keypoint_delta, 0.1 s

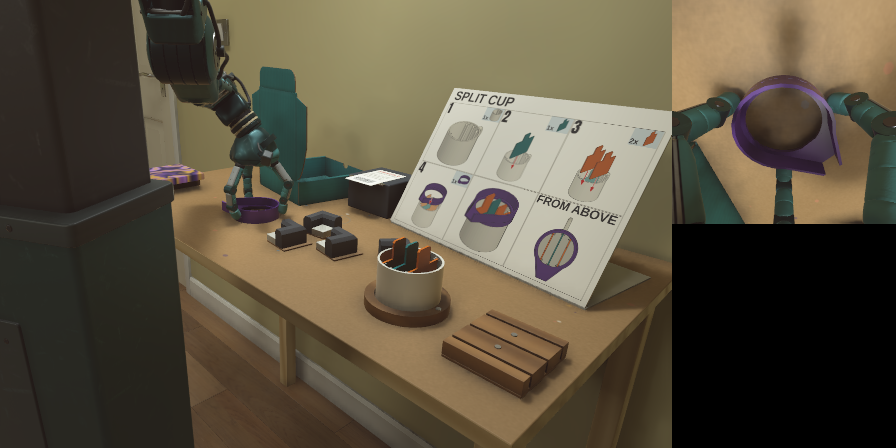R -159 318 971, 0 100 0, -99 0 11, 92, tips 0 -55 152, 47 27 152, -47 27 153. Base. Camera 341, 1 34 94, 100 -2 0

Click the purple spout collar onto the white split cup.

R500497500483500501517500499t500527495i461477487m539477487 B500500500
